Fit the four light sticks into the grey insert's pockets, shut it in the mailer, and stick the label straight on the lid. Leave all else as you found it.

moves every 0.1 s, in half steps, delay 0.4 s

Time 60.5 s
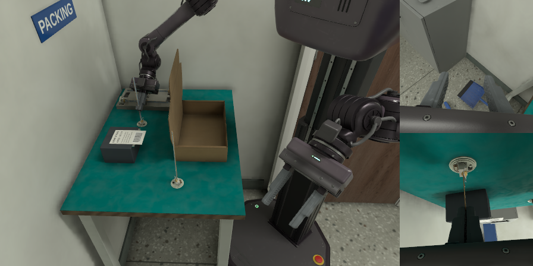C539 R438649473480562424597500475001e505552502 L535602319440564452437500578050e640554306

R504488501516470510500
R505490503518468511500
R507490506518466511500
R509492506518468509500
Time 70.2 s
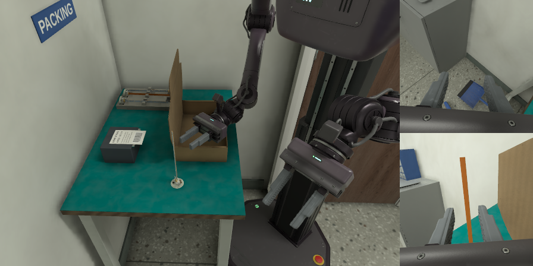C539 R489633401430504429429500571033e555569496 L536602319440564452437500578050e640554306

hold
R500498500500500500497
R490498489
R479500478499500502494
R470502471
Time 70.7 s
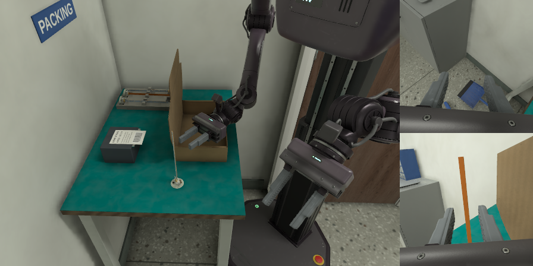C539 R489633401430504429429500571033e555569496 L536602319440564452437500578050e640554306

R467502468500500500492
R472500472
R480500480
R490500491
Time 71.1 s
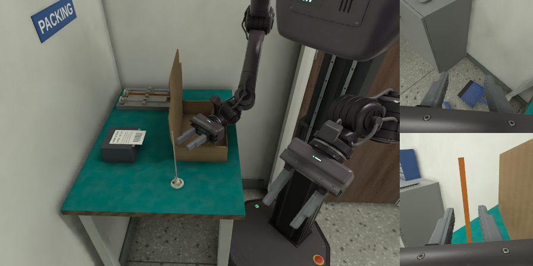C539 R485633398429503429429500571029e552572493 L536602319440564452437500578050e640554306

hold
hold
R501498502500500500474
hold
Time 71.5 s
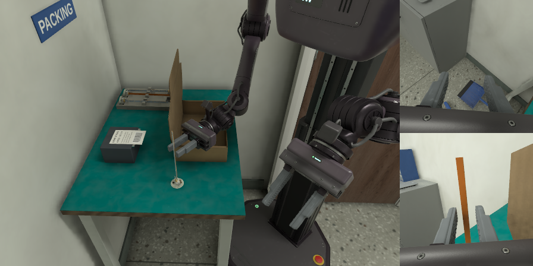C539 R479633392429503429429500571025e550575490 L536602319440564452437500578050e640554306

hold
hold
hold
hold
hold
